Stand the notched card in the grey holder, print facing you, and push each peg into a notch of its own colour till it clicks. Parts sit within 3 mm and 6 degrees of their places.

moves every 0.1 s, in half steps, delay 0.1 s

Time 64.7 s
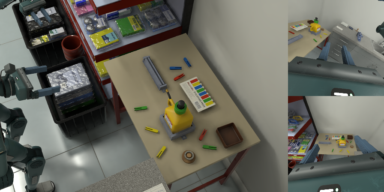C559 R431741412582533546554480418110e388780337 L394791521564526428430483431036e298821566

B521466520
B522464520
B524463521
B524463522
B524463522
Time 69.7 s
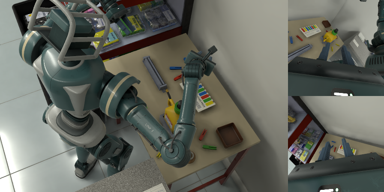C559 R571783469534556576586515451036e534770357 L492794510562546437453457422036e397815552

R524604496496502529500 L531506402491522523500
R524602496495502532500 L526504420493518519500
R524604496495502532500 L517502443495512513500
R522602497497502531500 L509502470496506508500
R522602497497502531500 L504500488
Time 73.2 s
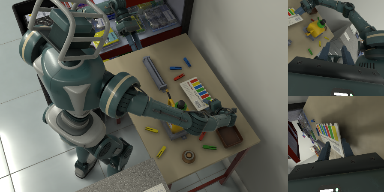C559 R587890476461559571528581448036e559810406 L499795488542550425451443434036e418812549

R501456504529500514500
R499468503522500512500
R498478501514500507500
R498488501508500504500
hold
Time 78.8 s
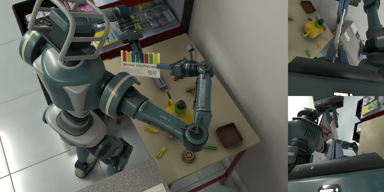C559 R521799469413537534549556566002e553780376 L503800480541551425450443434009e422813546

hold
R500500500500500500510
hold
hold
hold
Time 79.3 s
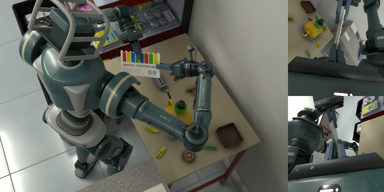C559 R521799469413537534549556566012e553780376 L503800480541551425450443434002e422813546

R502500499500500500524 L499498503
R514494496 L499490510
R528488488 L501484519
R547480480 L503494529504504499500
R561474476 L506512537511508498500
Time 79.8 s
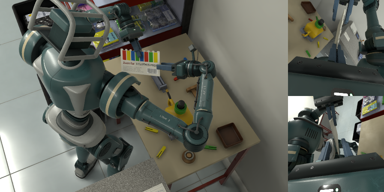C559 R524798468413536534549556566036e553780376 L503798482541551425450443434002e422812547

R553476479 L516544545517514496500
R538482484 L524574554525520495500
R520492491 L526590560530524494500
R506498498 L526592560530524492500
L526594560530524492500
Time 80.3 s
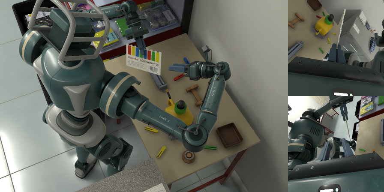C559 R536793463413537534549556566036e553779375 L507811495533563429439457434002e423811547

L527594561532524493500
L528590563532524493500
L527588561530524492500
L528590563530524492500
L527588561530524492500
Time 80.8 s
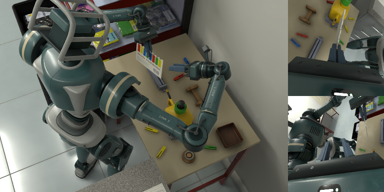C559 R536793463413537534549556566036e553779375 L514836511523579443422480441002e429810544

L527586561530524492500
L526582557529522493500
L521568542521516495500
L512552525512510497500
L505534511506504498500
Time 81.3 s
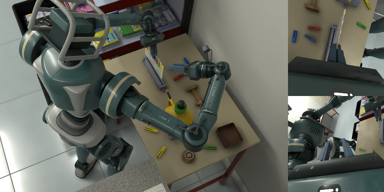C559 R536793463413537534549556566036e553779375 L521858526518590459411498455002e437810539

L501522504
L500512500
hold
hold
hold
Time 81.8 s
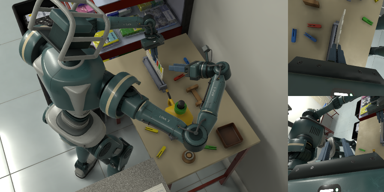C559 R536793463413537534549556566036e553779375 L522864528518591461410500457002e438811538

hold
L502500496499500498500
L504504495
L502516496499498498500
L502526499
L500528500
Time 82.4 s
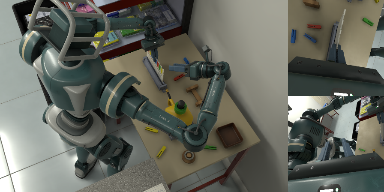C559 R536793463413537534549556566036e553779375 L522866527519590461410500456002e438812537

L500526500
L500526500
L500524500
L500524500
L500526500
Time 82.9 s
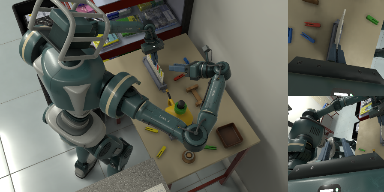C559 R536793463413537534549556566036e553779375 L522873527520590461410500456002e438814535

L500524500
L500518500
L499512498
hold
hold
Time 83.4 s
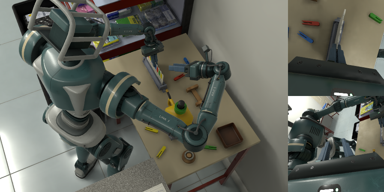C559 R535792463413537534549556566036e553779375 L522877527520590460410501456002e439816533

L500504500
hold
hold
L500504500501500502510
hold
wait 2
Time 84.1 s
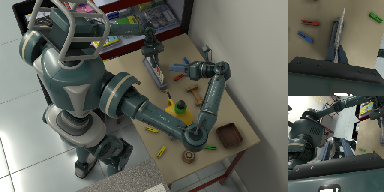C559 R536793463413537534549557566036e553779375 L523878527519590460410500456012e440816533

R502506503499502498500 L498492501502500499524
R503516512495508496500 L500480500
R507534524488516493500 L500462500
R511554538484522491500 L502442499
R514566546481528489500 L501432494497494495500
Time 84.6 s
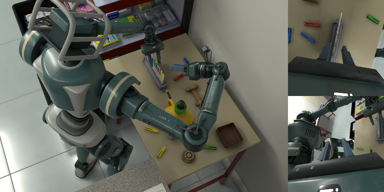C559 R537798467418542538556558559036e553779376 L522872527520590461410501456036e438815535

R515568548479530487500 L503430486494488487500
R515568548479530487500 L504436481491484480500
R515570548479532487500 L506434477490482475500
R517568547479532487500 L505436475489480473500
R516568545479532487500 L505432475489478473500
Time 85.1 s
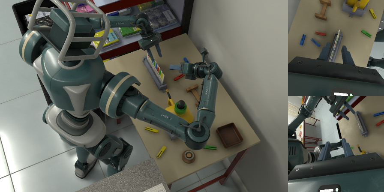C559 R541816480436558549576559529036e555782379 L523854522539583460418512445036e429814542

R517568547479530487500 L505434475489478473500
R517568547479530487500 L505432475488478472500e461520507
R517570544479532487500 L505432475488478472500e465522502
R516568542479532487500 L505432475489478473500
R517568544478532488500 L505430475489478473500
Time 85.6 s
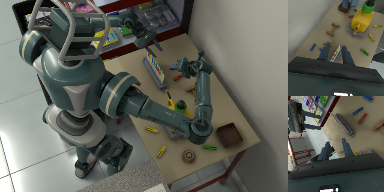C559 R545835492458574552586552495036e559788387 L525835516566566464436524427036e417818545

R519568543478530488500 L504432478489480473500
R516570542479532487500 L504432478488480472500
R516568542479532487500e511524560 L502432477489478473500
R518568541479532487500 L499442481492482477500
R518568541479532487500 L501458487493486483500
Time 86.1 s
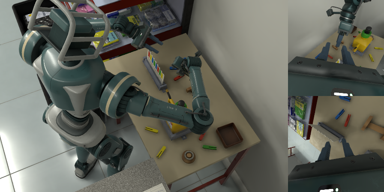C559 R549853504481587545584538462036e562797402 L525817510586544474459530414036e412823544

R517568539478532488500 L503478493496492491500
R517566539478530488500
R515568540479530487500
R514568539479530487500 L500500500
R513566537479530487500
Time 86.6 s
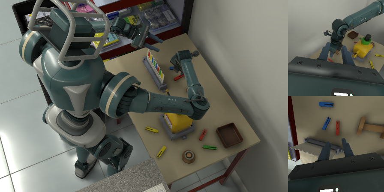C559 R553871515503596529573518434036e561805422 L525813509590539478465530411036e413826542

R513564537479530487500
R511556531482526491500
R507540522488520493500
R505522511494512494500
R502510503
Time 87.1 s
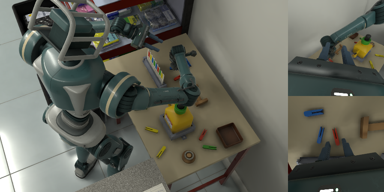C559 R556885523517598513556501417036e555813442 L525813509589539477465530412036e413825542

hold
R500500500
hold
R501506502
R505518504500498500500
R509534506
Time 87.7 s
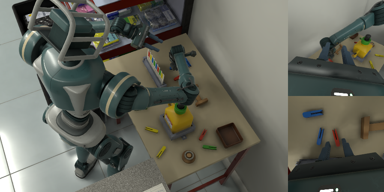C559 R557886524518598512556500417036e554813443 L525813508589539477465530412036e413825542

R511546509500496500500
R510548508
R509542506
R505528504
R502518503
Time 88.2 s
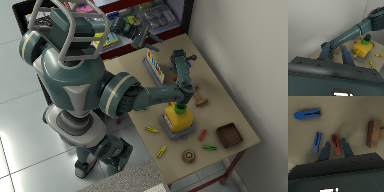C559 R560897525517598512558500418036e550818447 L525813508589539477465530412036e413825542

R501510502
hold
hold
R502506499501500502464
hold
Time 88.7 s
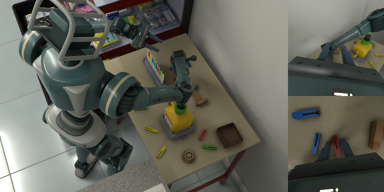C559 R560898526518598512558500418035e549818448 L525813508589539477465530412036e413825542

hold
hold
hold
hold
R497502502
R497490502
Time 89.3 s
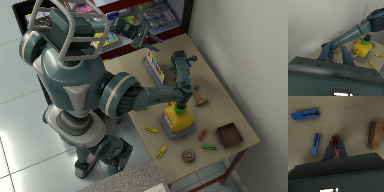C559 R560898525517598512557500418015e549818448 L525813508589539477465530412036e413825542

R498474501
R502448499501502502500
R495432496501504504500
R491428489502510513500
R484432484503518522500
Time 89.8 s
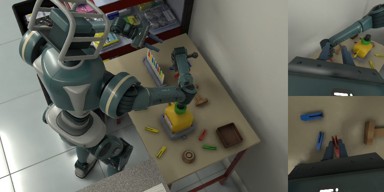C559 R559889525516598513556502417016e552815445 L525813508589539477465530412036e413825542

R481432482505522525500
R478430478506524527500
R477430477505524528500
R478430478506524530500
R477430480506524530500
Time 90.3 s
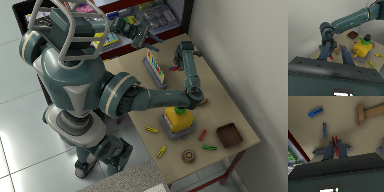C559 R554870520496599516536517408015e558809435 L525813508589539477464530412036e413825542

R478430478506524530500
R478430478505524528500
R478430478506524530500
R478428481507524529500e510478457
R479428480506524527500
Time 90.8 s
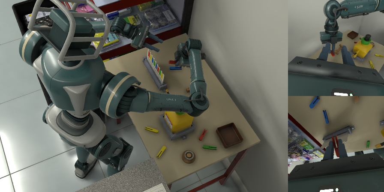C559 R548851514474593525508528404015e561805424 L525813508589539477465530412036e413825542

R479428480505524528500
R478428478506524530500
R479428480506524530500
R481432482506524527500
R486448486505518521500
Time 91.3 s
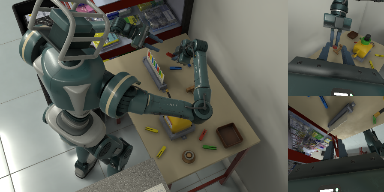C559 R542832508458582539477532408015e563799412 L525813508589539477464530412036e413825542

R491464489503512515500
R495482496
hold
hold
hold
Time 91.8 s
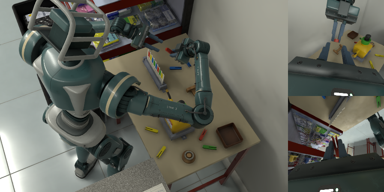C559 R540824506453576545465531412015e563797407 L525813508589539477465530412036e413825542

L516504494499500498491
L532508490499502498500
L542514487
L540514488
L530512492
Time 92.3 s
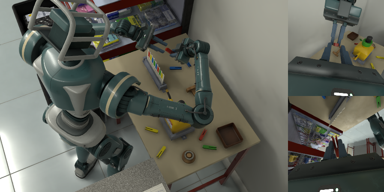C559 R540824506453576545465531411015e563797407 L532815506589538476464530412027e417826540

L521508495502500499500
hold
hold
hold
L500500500500500500473
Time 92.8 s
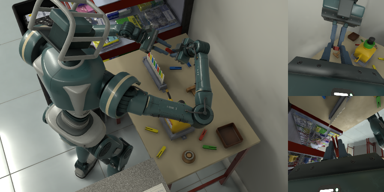C559 R540824506453576545465531411015e563797407 L536816505590538476464531412027e421826539

hold
hold
hold
R500500500500500500510
hold
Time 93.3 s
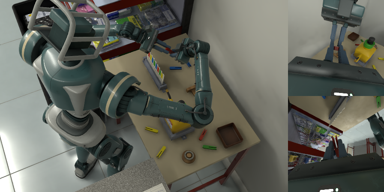C559 R540824506453576545465531412015e563797407 L536817505590538476464531412015e421826539

hold
hold
R505494497500500500511 L494494499
R511482491 L486486500
R520466479 L481484503499502503500
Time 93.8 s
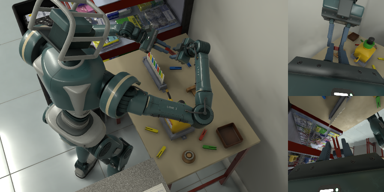C559 R541823506453576545465531411036e563797407 L535816505590538476464531412015e421826539

R529450471 L480492506502506506500
R532448469 L484510508504512514500
R527458475 L489536512508518523500
R516474484 L493552519512520528500
R506490494 L493556519513522530500
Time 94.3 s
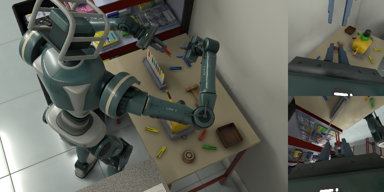C559 R548811499453576545465531412036e563793403 L531819508581550470451529418015e419821543

R502498499 L492554517510524529500
L492556520511524531500
L492556520511524531500
L492554520513522530500
L490552521513522530500
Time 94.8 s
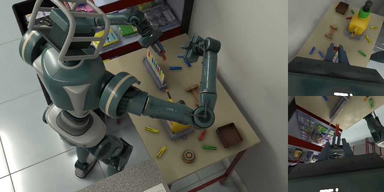C559 R548811499453576545465530412036e563792402 L529834513556573460428520434015e425813545

L490552521510524529500
L493552522510524529500
L493552522512522528500
L491546518511518524500
L493540512508512516500
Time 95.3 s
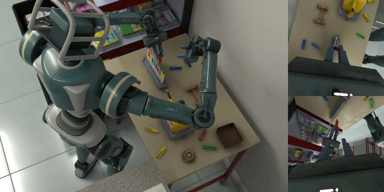C559 R548811499453576545465530412036e563792402 L527848518526588460412504452015e437807540

L497534507506506508500
L499526503
L498516501
L500506500
L500502500
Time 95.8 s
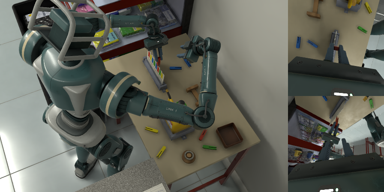C559 R548811499453576545465530412036e563792402 L526855520519590461410500456015e440807537

hold
hold
L505502504498500504500
L508506509496500508500
L508514504
L501524502
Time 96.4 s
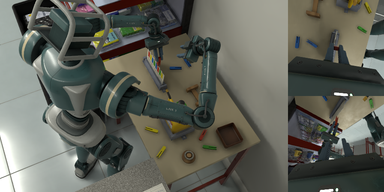C559 R548811499453576545465530412036e563792402 L527855520517590460410497456015e443806535

L496534498
L493538497501500497500
L493540497501500494500
L493536497501500494500
L496532498
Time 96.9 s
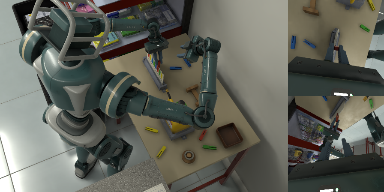C559 R548811499453576545465530412036e563792402 L526863520518590460410498456015e442810534

L497532499503500501500
L497538502
L497534502
L497530502
L500528500
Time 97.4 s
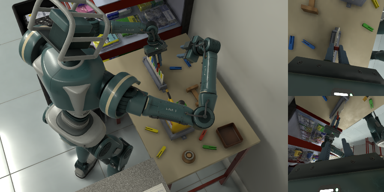C559 R548811498453576545465531412036e563792402 L526868520520590460410500456015e441812534

L498526501
L497528502
hold
hold
L497518502
L496508501
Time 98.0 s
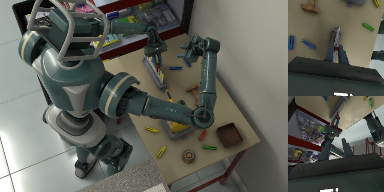C559 R548811498453576545465531412036e563792402 L526869520520590460410501456015e441812534

L498506501
L498506501
hold
hold
L498506501499500503510
hold
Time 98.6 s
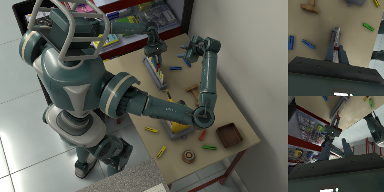C559 R548811499453576545465530412036e563792402 L526869520519590461410500456015e441812534

hold
hold
R500502500 L500496500502500499511
R500516507499498496500 L500486500
R502534518496496491500 L500476500500498500500
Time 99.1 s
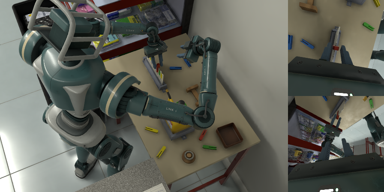C559 R548811499453576545465531412036e563792402 L526869520519590461410500456034e441812534

R501558531490494485500 L499462498497498499500
R503580541485494478500 L496454493495496496500
R505588547485494474500 L489456483488492489500
R505592547485492471500 L482460473482486483500
R504592548485492471500 L479462468479484480500e436538524
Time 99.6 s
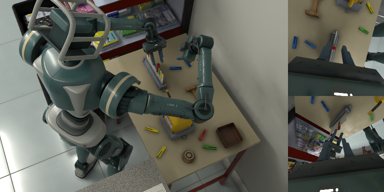C559 R549827507464586535474527407036e564797414 L525859518524588458412501453036e436811538

R504594548484492472500 L478460464478482478500
R505592547484492472500 L477458462477482480500
R505592547485492471500 L477458465477482480500
R505590547487492473500 L477458465478482478500
R505592547485492474500 L477456465477482477500
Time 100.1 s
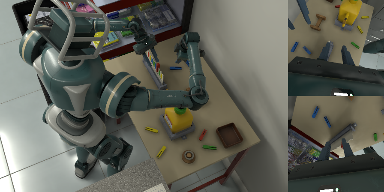C559 R550852520486597520488518402036e560804433 L519848509547572448422507438036e419821543

R504592548484492472500 L475456466476482478500
R504592548485492471500 L476456468477482480500
R505588547487492473500 L476456468478482478500
R506584544486492476500 L477458470479484480500
R503566534489494481500 L483468478483488485500
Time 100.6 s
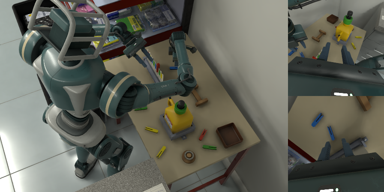C559 R551876533510599506500506400036e549810455 L512837500569549446435507424036e403829542

R501544523494496487500 L488480486489492491500
R502520511498500494500 L494490492494496494500
hold
hold
R499502498500500500500
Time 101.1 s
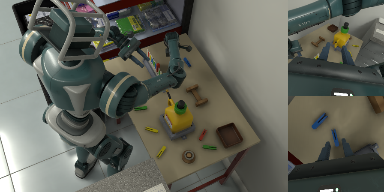C559 R552885539521598501503500400036e541813465 L509832497576538447441505419036e397833540

R500504500
R504512502
R509522503500498500500
R512538504
R513546505
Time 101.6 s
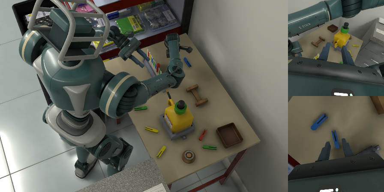C559 R553889539521598501504500400036e539814465 L509832497576538447441505419036e397833540

R512544504
R508534502
R506522501
R503514501
hold
